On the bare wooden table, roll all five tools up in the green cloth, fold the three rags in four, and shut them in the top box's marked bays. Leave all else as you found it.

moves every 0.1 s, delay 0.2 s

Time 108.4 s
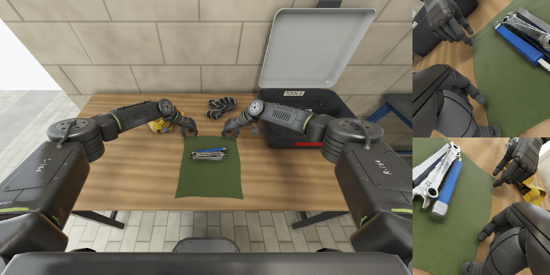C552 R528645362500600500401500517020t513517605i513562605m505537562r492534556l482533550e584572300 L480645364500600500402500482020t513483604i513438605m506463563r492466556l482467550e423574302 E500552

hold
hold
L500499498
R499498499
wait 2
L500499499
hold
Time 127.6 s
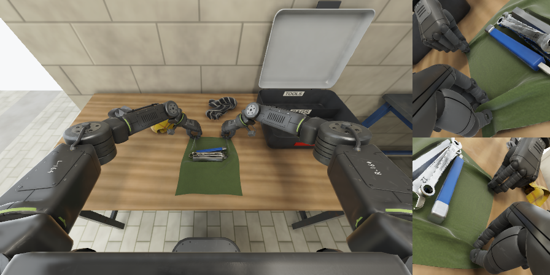C552 R525648363500600500401500517000t512535603i514547605m505538553r491536547l482536543e581575302 L485648364500600500401500489000t513463602i519452604m506452604r492465548l482465543e429578303 E500552

hold
Li499506498r499499499
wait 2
R500499499 L499499498
R500496498 L499495498
R500491497 L499489496
R500486495 L500483494m499506497
R500483493 L499480490
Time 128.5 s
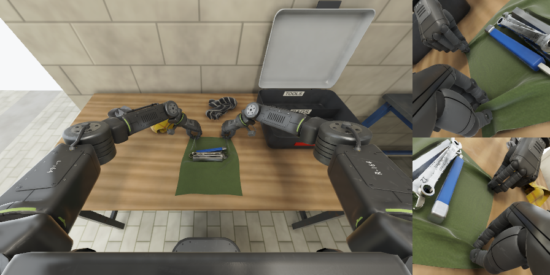C552 R525648363500600500401500517000t512535603i514547605m505538553r491536547l482536543e581575301 L485648363500600500401500489000t513463602i519451604m506452604r491464547l482465542e428578303 E500552

R500483491 L499480488
R500484490 L499481486
R500485489 L499483485
R500487487 L499484483
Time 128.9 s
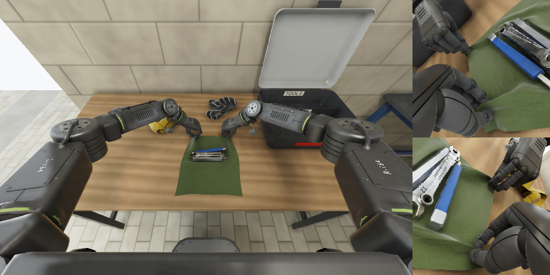C552 R525644361500600500401500517000t512535603i514547605m505538553r491536547l482536543e585572301 L485643361500600500401500489000t513463602i519451604m505452604r491464547l482465542e423574302 E500552

R500487485 L498484482
R500489483 L499486481
R500490482 L499489480e486490496
R500493482 L499493480e487491496
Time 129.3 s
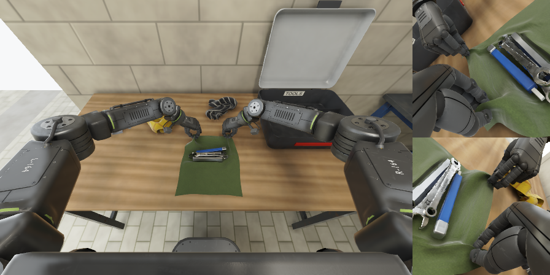C552 R525639357500600500401500517000t512535603i514547605m505538553r491536547l482536543e589569299 L485637356500600500401500489000t513463602i519451604m505452604r491464547l482465542e417571301 E500552

R500495481e510492496 L499496479
R500497479 L499498479
R500497478 L500499479
R500498480 L500500482
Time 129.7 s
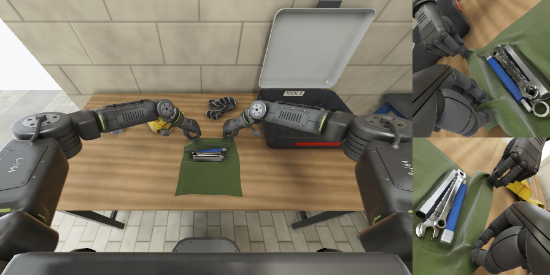C552 R525637352500600500401500517000t512535603i514547605m505538553r491536547l482536543e593566297 L485634350500600501401500489000t513463602i519451604m505452604r491464547l482465542e412567299 E500552

R501499484 L500500485
R500499490
hold
hold
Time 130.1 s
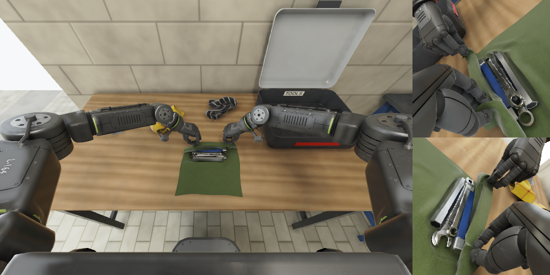C552 R525636346500600500401500517000t512535603i514547605m505538553r491536547l482536543e597564296 L485634344500600500401500489000t513463602i519451604m505452604r491464547l482465542e409566298 E500552

hold
hold
hold
R500500496503499499500 L500499496503500500500
R500500494506499499500 L500499494506500500500
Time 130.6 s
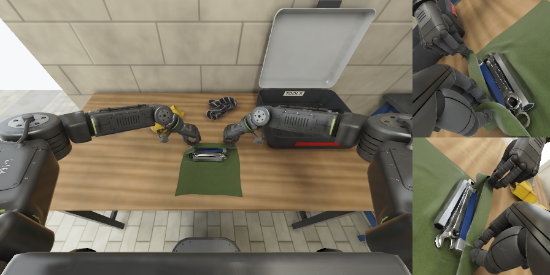C552 R525636345500600500401500517000t512535603i514547605m505538553r491536547l482536543e598564295 L485635343500600500401500489000t513463602i519451604m505452604r491464547l482465542e408566297 E500552

R500499490510498498500 L500500490510500501500
R499499486514498497500 L501500487514500501500
R499499483516498497500 L501501485516500502500
R499500483517498497500e509485495 L501501484517500502500
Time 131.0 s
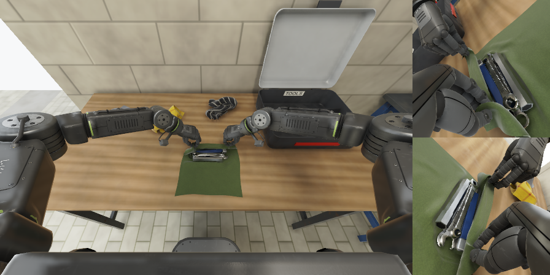C552 R525636343501600507401500516000t512535603i514547605m505538553r491536547l482536543e599563294 L485635342499600507401500489000t513463602i519451604m505452604r491464547l482465542e407565297 E500552

R499500482517498498500 L501501484517501502500
R499500482517498498500 L501502483517501501500
R499501482517499498500 L501504483518501501500
R499503483517499498500 L501505483518500501500
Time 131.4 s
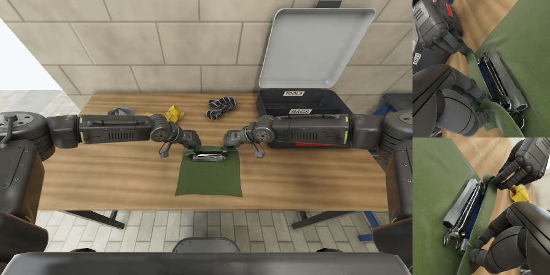C552 R526636339504597526401501514000t512535603i514547605m505538553r491536547l482536543e602558293 L485635338497597525401499489000t513463602i519451604m505452604r491464547l482465542e403563295 E500552

R499505484518500498500 L501507484518500501500
R499506485518500498500 L501507484518500502500
R500507485518500498500 L500508485518500502500
R500508485518500498500 L500509485519500502500
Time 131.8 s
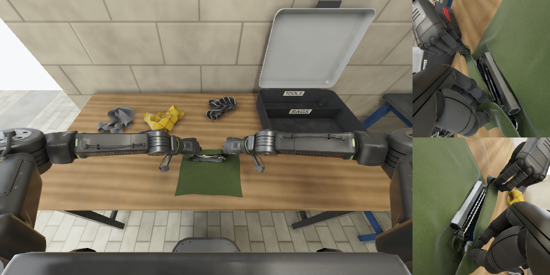C552 R525637334506590543401500513000t512535603i514547605m505538553r491536547l482536543e607565287 L485637334495590543401500489000t513463602i519451604m505452604r491464547l482465542e399570290 E500552

R500509486519500497500 L500510486519500501500
R500510486518500497500 L500510486518500501500
R500509489515500498500 L500509488515500501500e499522484
R500507491512500499500 L499507491512500501500
